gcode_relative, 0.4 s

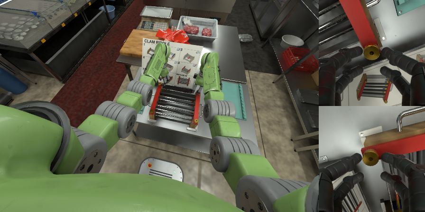R 665 -129 123, 0 0 -100, -97 23 0, 30, tips 18 -23 147, 18 23 147, -18 23 147, -18 -23 147. L 682 134 123, 0 0 -100, 43 90 0, 29, tips 18 23 146, 18 -22 147, -18 -22 146, -18 23 146. Base. Head 13 60. Camera 101 15 790, 49 11 -87, 23 -97 0

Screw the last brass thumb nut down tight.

T1 G91 G1 X-14.5 Y-4.5 Z0.8 A0.0 B-0.1 C48.8 S30.3
T2 G91 G1 X-1.5 Y14.1 Z0.2 A0.2 B0.4 C48.5 S29.2
